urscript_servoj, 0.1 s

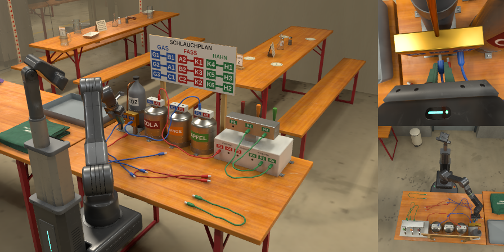R joints -44 59 51 -21 53 54, 685 421 90, 42 0 -91, 1 -100 0, 14. Torso joints 374. Base. Camera -946 -1060 1099, 76 48 -43, 53 -85 -1
servoj([-0.7603, 1.0376, 0.8943, -0.3749, 0.9169, 0.9388])
rq_move(222)
set_torso([0.374])
set_base([0.000, 0.000, 0.0000])

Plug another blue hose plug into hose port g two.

servoj([-0.7531, 1.0499, 0.8694, -0.3726, 0.9206, 0.9289])
rq_move(255)
